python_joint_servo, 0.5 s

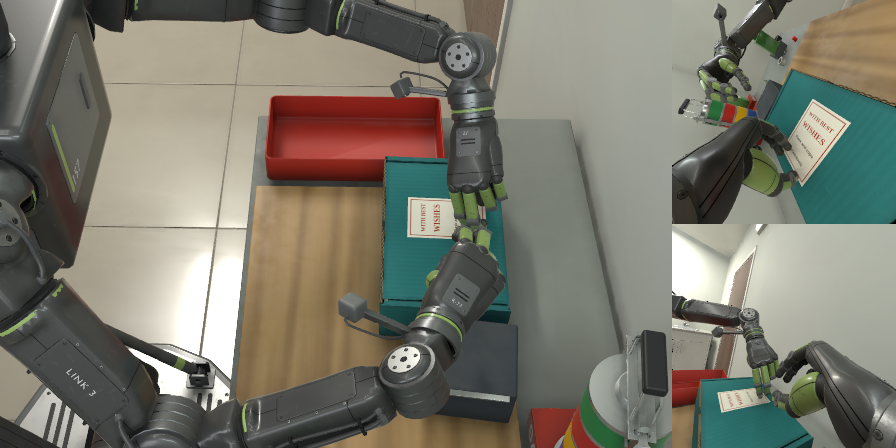R joints 39 24 -16 78 104 -60 -39, 580 -95 188, 8 80 -59, 57 45 69, 18, tips 15 30 124, 24 63 125, 6 64 125, -10 40 66, -21 39 60. L joints 76 18 -71 53 103 -65 -86, 632 42 109, 35 -10 -93, 24 97 -1, 30, tips 15 -24 125, 24 -69 126, 6 -69 125, -10 -40 66, -21 -39 60. Torso joints 457. Camera 441 -790 1086, -1 63 -77, 100 2 0
right.servo_j([0.675, 0.422, -0.282, 1.369, 1.812, -1.045, -0.674])
right.gripper.move(0.018)
right.move_thumb(0.015, 0.030, 0.124)
right.move_index(0.024, 0.063, 0.125)
right.move_middle(0.006, 0.064, 0.125)
right.move_ring(-0.010, 0.040, 0.066)
right.move_little(-0.021, 0.039, 0.060)
left.servo_j([1.326, 0.310, -1.232, 0.917, 1.798, -1.140, -1.497])
left.gripper.move(0.030)
left.move_thumb(0.015, -0.024, 0.125)
left.move_index(0.024, -0.069, 0.126)
left.move_middle(0.006, -0.069, 0.125)
left.move_ring(-0.010, -0.040, 0.066)
left.move_little(-0.021, -0.039, 0.060)
torso.move(0.457)

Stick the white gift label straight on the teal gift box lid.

right.servo_j([0.674, 0.423, -0.282, 1.371, 1.812, -1.044, -0.673])
right.move_thumb(0.015, 0.029, 0.124)
right.move_index(0.023, 0.063, 0.125)
right.move_ring(-0.010, 0.041, 0.066)
left.servo_j([1.319, 0.354, -1.206, 0.915, 1.804, -1.173, -1.540])
left.move_index(0.024, -0.070, 0.125)
left.move_middle(0.006, -0.068, 0.125)
